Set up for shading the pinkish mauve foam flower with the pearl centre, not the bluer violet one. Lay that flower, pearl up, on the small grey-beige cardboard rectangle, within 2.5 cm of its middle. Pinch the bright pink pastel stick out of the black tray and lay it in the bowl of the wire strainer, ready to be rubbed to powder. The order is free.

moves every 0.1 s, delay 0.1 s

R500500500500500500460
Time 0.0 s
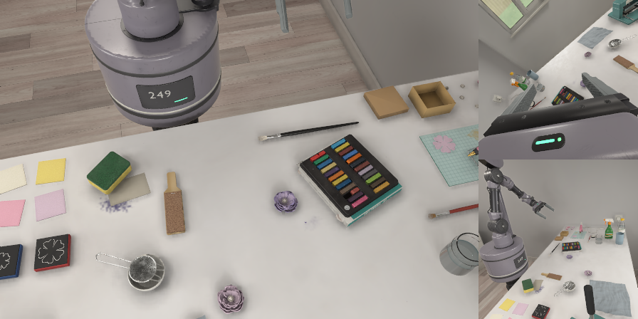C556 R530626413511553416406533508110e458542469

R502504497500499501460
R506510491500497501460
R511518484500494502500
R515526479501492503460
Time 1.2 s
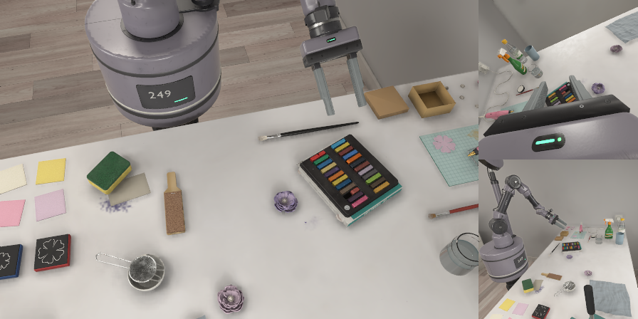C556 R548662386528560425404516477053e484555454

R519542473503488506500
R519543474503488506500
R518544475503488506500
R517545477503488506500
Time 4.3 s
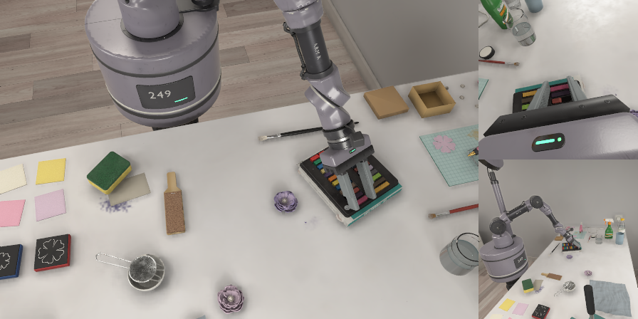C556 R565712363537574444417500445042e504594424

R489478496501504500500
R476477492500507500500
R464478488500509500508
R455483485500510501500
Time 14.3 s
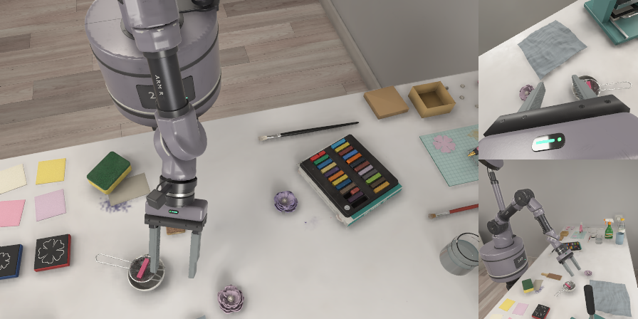C556 R465700316493575434401499511073e460581399

R549508487499490499500
R541512488500491499500
R528515490500492499500
R516515493499494500500
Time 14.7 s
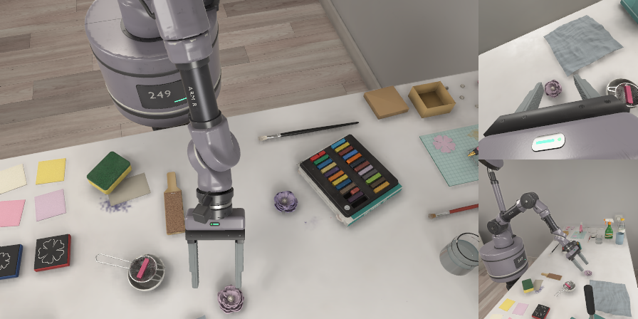C556 R483704311501575434400500498073e466586398

R507509496
R502504499500499499500
R500500500
hold
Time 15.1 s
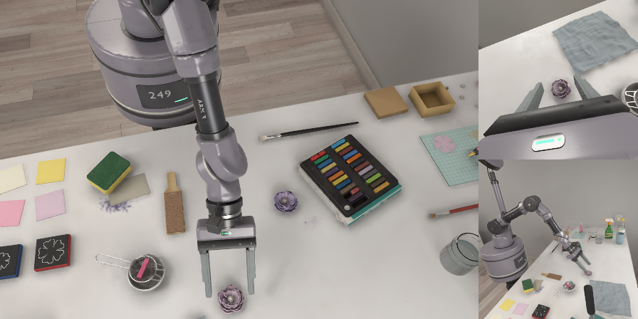C556 R487708310505575433400500493073e467591396

R500502499500500500497
R501510497500500500496
R501518495
R501522496
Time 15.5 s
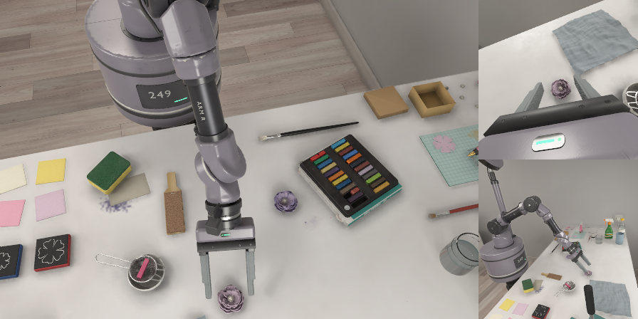C556 R488711309505575434400500493072e468594394

R500521497499500500497
R500516499
R500511500500500500497
R500505500
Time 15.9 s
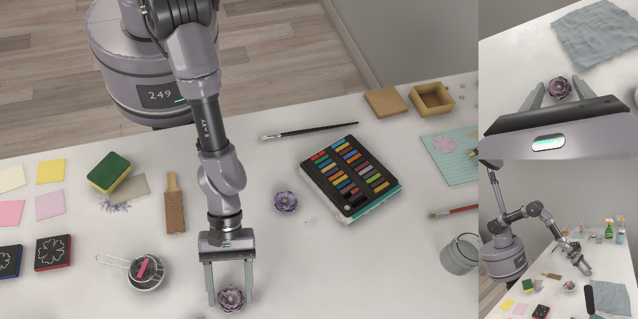C556 R488719308505574433400500493063e469601392

R500501500500500500497
hold
R501500500500500500497
hold
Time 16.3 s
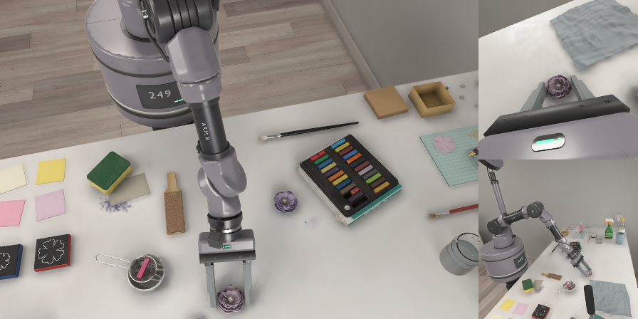C556 R488720308505574433400500493060e469601392

R500500500500500500497
hold
R500496500
R499490500500500500497
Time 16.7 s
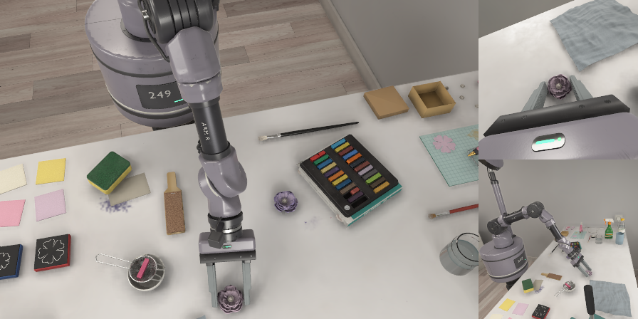C556 R488720308505574433400500493055e469601392

R498483502500502500500
R495477505500504500500
R486474514501507500497
R476474523501510500500
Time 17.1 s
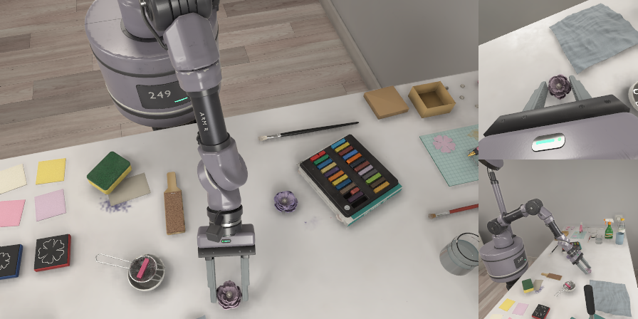C556 R487713309503574433400500496052e468595394

R469478530501511500500
R466484535501512501497
R463489537501513501500
R462493538502513501500
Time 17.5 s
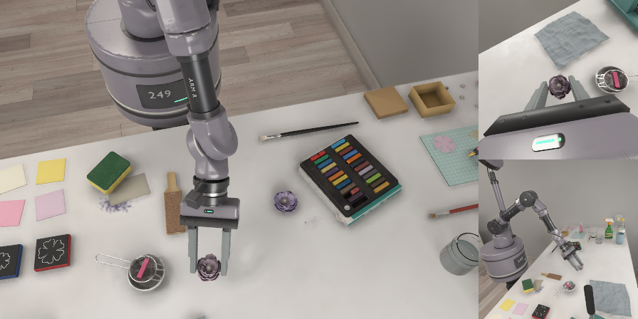C556 R475703321493575434401501511049e465581400

R462495538502512501497
R462497539501512500500
R461499539501513500500
R461500539501513501497
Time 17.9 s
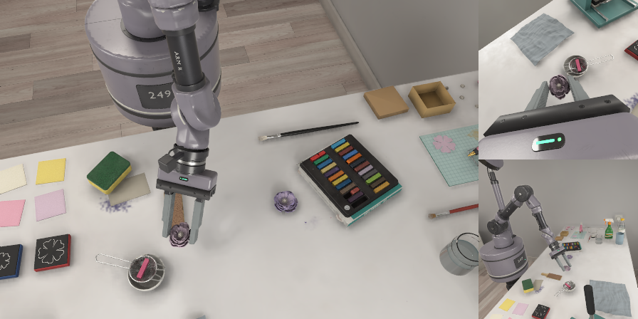C556 R459700338482576437404501528047e462573405

R462501539501513501500
R462503539502513501500
R461505539502512500497
R462506538501512500500
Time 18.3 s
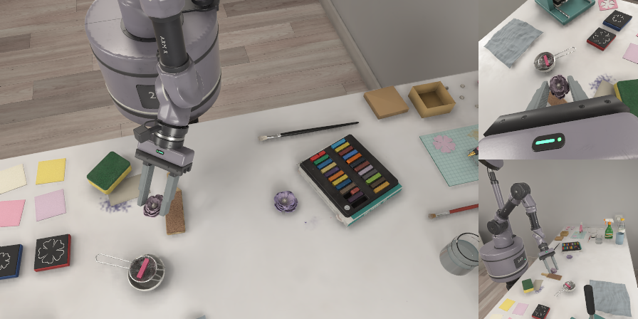C556 R443700355471577443411501545045e458569407

R466508535501512501500
R471511531501511501500
R478514523501508500497
R486514514501506500500
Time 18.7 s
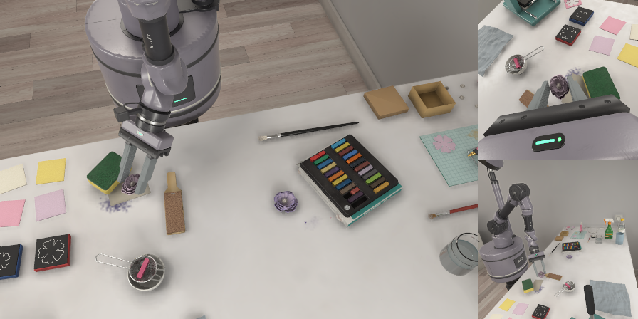C556 R428703370463577449419501559043e454571404

R494509506
hold
R500500501500500500497
hold
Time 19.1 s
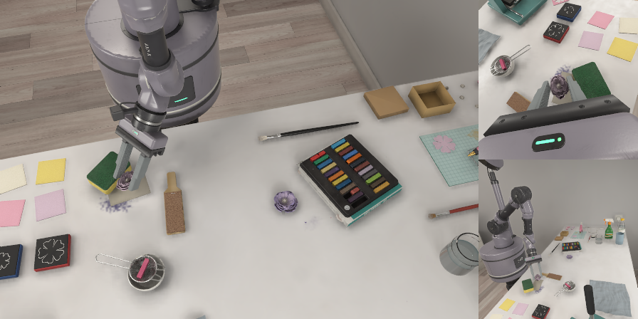C556 R425707374460578451423500563041e453575401

hold
R501510500
R502520501
R502524500500500501497
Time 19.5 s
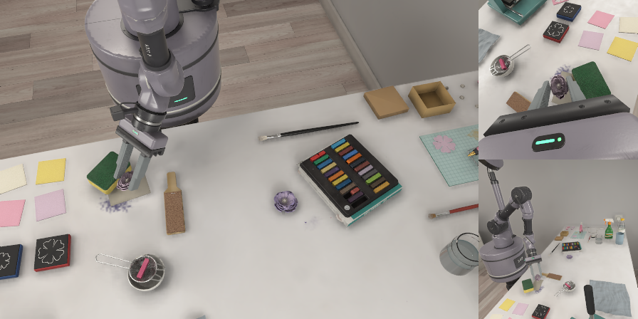C556 R425709374460578451423500563039e454577400

R501523501500500500523
R500517501
R500509500
hold
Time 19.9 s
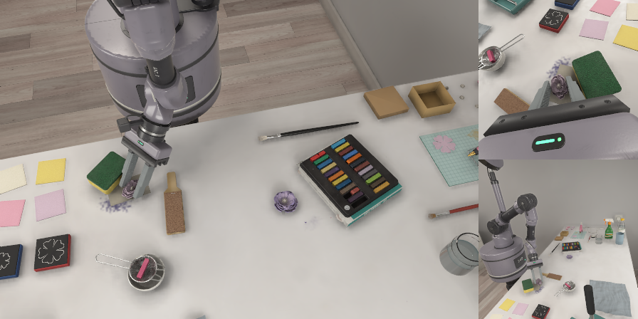C556 R425719374460578451423500563043e456588394

hold
R500500500
hold
hold
hold
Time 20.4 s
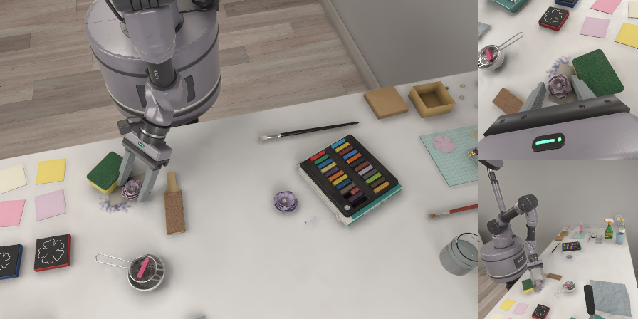C556 R426719374460578451423500563062e456588394

R500494500
R500487500
R500478500
R500470499
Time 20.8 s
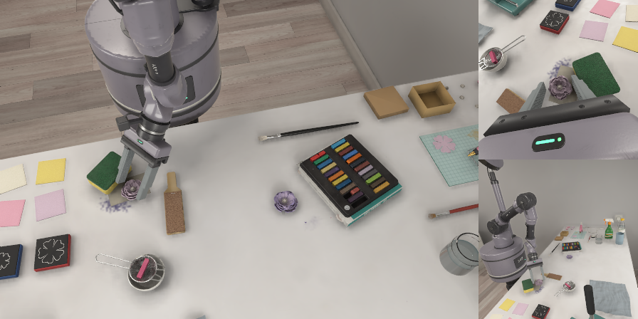C556 R426715374460578451423500563062e456585395

R499467496
R499468493
R499474491
R499483491
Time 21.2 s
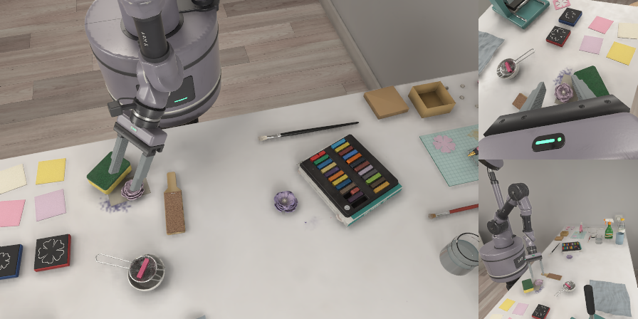C556 R425701372461578451423500563062e452570405

R500492494
hold
hold
hold
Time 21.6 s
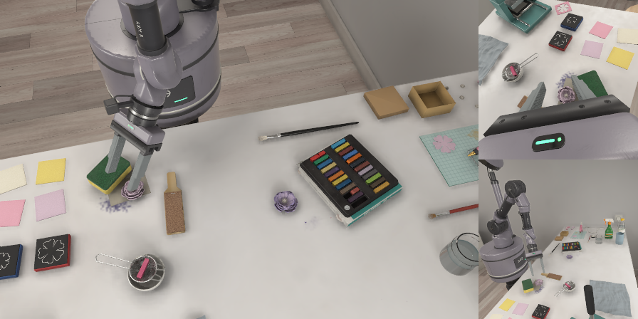C556 R425698370460578451423500563062e451565409

hold
hold
hold
hold
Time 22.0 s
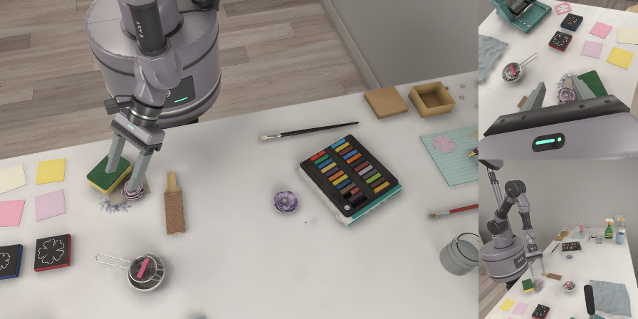C556 R425698370460578451423500563062e451565409

hold
hold
hold
hold
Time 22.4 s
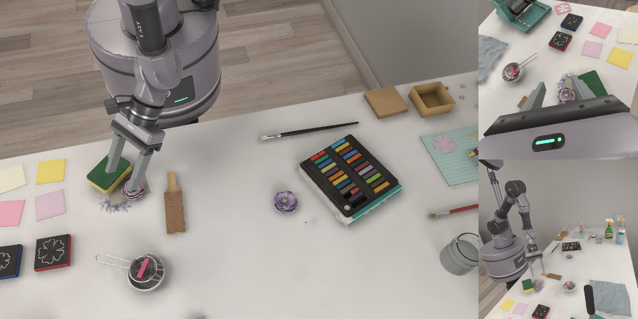C556 R425698370460578451423500563062e451565409

done
